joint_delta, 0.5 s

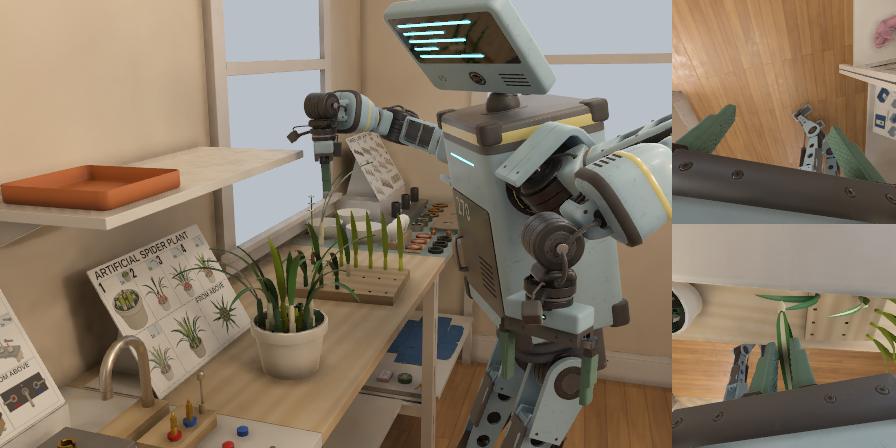R joints 116 72 -87 115 -76 105 53, 368 -372 351, -4 2 -100, -15 -99 -1, 15. L joints 56 133 -73 136 97 -57 45, 137 523 227, -1 2 -100, 63 -78 -2, 110. Torso joints 504. Base. Camera 517 1375 686, -9 -97 -24, -99 10 -2

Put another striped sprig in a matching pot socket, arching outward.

R482317497463504469251493 L500499500499500500500500 B500500500
